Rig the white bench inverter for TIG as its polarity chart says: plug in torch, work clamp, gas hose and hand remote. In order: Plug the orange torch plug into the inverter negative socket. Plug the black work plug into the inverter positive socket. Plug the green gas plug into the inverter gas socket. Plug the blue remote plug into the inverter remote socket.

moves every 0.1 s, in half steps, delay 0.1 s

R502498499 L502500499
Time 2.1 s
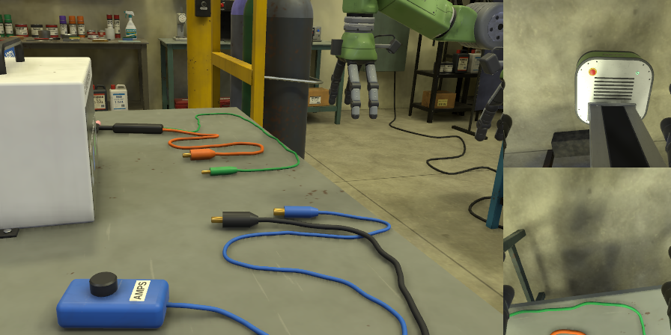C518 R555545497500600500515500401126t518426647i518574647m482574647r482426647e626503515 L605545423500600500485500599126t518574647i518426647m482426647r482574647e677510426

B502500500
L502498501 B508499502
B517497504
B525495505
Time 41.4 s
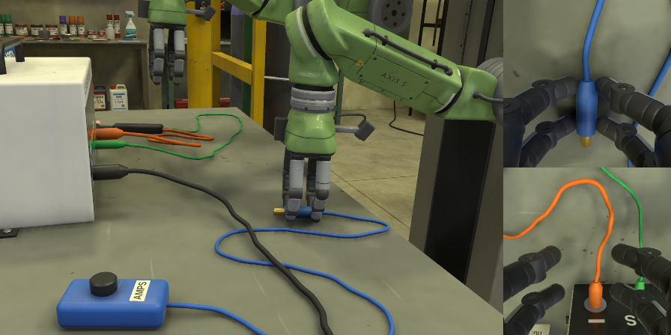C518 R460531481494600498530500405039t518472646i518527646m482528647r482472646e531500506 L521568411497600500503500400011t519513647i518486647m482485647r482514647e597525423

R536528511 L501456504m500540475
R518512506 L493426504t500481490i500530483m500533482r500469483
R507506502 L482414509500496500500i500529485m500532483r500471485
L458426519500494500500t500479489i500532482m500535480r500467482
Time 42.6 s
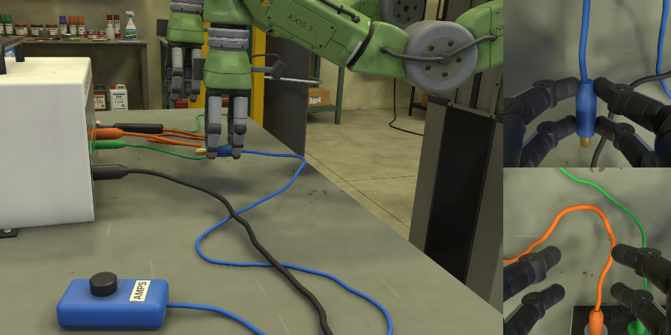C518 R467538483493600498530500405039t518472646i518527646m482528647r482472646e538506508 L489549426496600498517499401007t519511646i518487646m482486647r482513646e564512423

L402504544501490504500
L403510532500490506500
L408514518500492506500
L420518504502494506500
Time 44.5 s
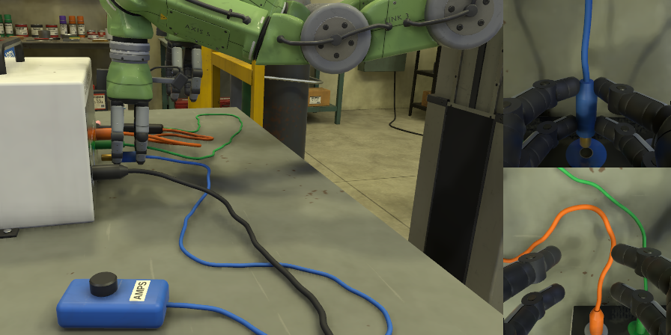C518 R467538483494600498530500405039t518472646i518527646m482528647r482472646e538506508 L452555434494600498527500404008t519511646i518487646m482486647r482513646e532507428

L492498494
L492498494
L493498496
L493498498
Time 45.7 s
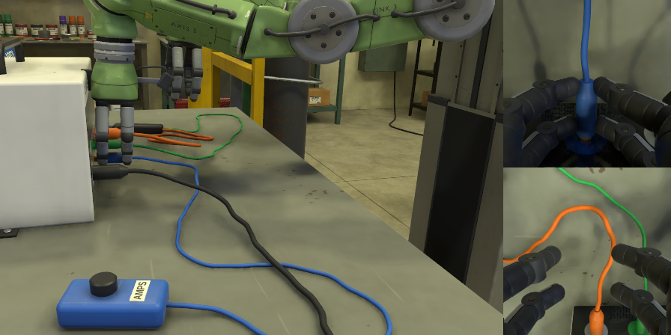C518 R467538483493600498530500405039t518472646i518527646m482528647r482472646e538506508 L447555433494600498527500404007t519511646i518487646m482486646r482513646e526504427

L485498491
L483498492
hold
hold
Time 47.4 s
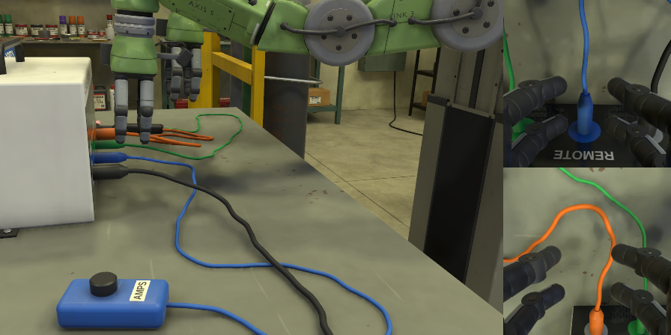C518 R467538483494600498530500405039t518472646i518527646m482528647r482472646e538506508 L456545435492600498528501404035t518525647i518474647m482474647r482525647e535505428

L587474525t500501500
L569478519
L551484514
L531492508
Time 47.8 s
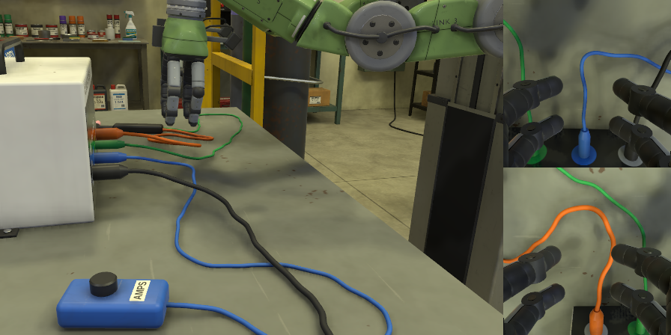C518 R467538483494600498530500405039t518472646i518527646m482528647r482472646e538506508 L474539440492600498528501404039t518528646i518472646m482472647r482528646e549506428

L516496504
Le506468500
hold
hold
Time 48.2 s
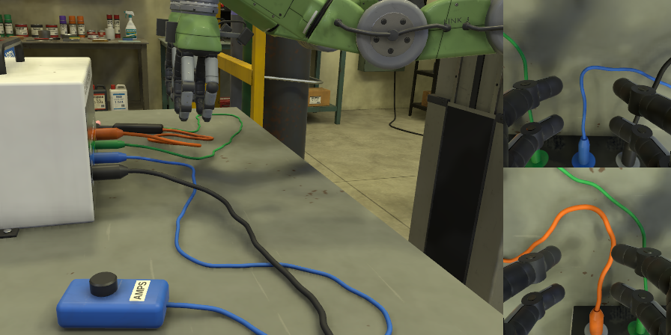C518 R467538483494600498530500405039t518472646i518527646m482528647r482472646e538506508 L478538441493600498528500404039t518528646i518472646m482472647r482528646e552505429

hold
hold
hold
hold
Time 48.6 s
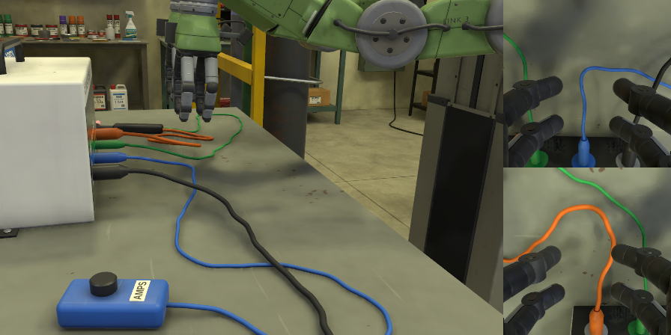C518 R467538483494600498530500405039t518472646i518527646m482528647r482472646e538506508 L478538441494600498528500404039t518528646i518472646m482472647r482528646e552505429

hold
hold
hold
hold
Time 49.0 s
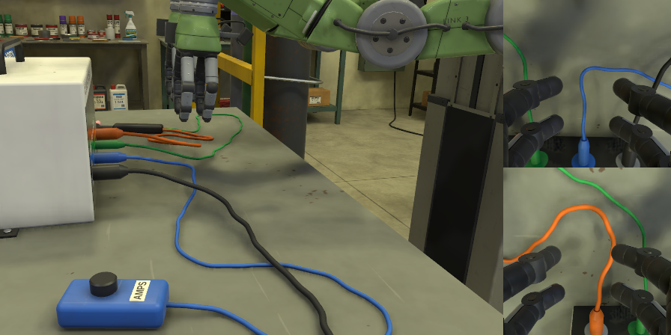C518 R467538483494600498530500405039t518472646i518527646m482528647r482472646e538506508 L478538441494600498528500404039t518528646i518472646m482472647r482528646e552505429

done
